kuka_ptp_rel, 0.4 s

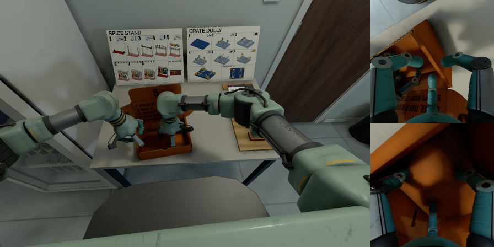R joints 68 6 -97 71 97 -88 -30, 498 15 17, 0 1 -100, -57 82 1, 89, tips 0 -53 146, 46 27 146, -43 27 147. L joints 60 41 -80 101 98 -87 -2, 472 157 74, 2 -23 -97, -8 97 -23, 36, tips 0 26 132, 22 -13 132, -23 -13 132. Torso joints 497. Base. Head -6 54. Camera 96 -9 683, 58 -6 -81, -10 -99 0

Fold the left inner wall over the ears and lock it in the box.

R: PTP_REL {A1 -0.05, A2 0.02, A3 0.07, A4 -0.23, A5 0.04, A6 0.09, A7 -0.31}
R: GRIP(92.3)
R: SET_middle({middle_x -2.8, middle_y -0.6, middle_z 0.2})
L: PTP_REL {A1 -8.60, A2 4.89, A3 8.44, A4 -3.79, A5 8.00, A6 13.30, A7 -21.48}
